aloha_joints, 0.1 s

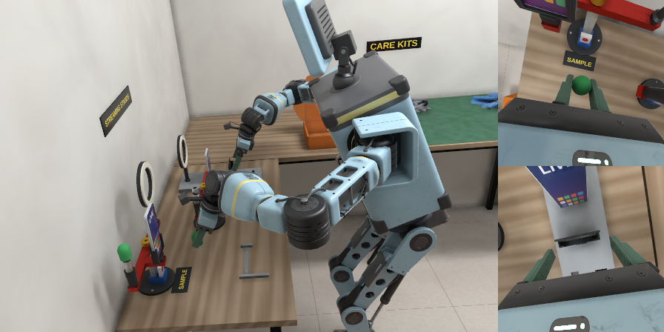R joints 79 67 -69 123 -127 74 -123, 485 -315 893, 43 0 -90, 0 -100 0, 104. L joints 108 55 -90 108 -117 71 -121, 569 276 951, 45 0 -89, 0 -100 1, 30. Torso joints 439. Base. Camera 342 1261 1703, 5 -88 -47, -100 -1 -9
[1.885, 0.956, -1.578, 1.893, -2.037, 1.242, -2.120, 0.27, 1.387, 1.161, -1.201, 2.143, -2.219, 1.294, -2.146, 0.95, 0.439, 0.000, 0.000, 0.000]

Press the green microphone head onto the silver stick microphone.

[1.952, 0.882, -1.534, 1.892, -1.976, 1.346, -2.086, 0.00, 1.387, 1.161, -1.201, 2.143, -2.219, 1.294, -2.146, 0.95, 0.439, 0.000, 0.000, 0.000]
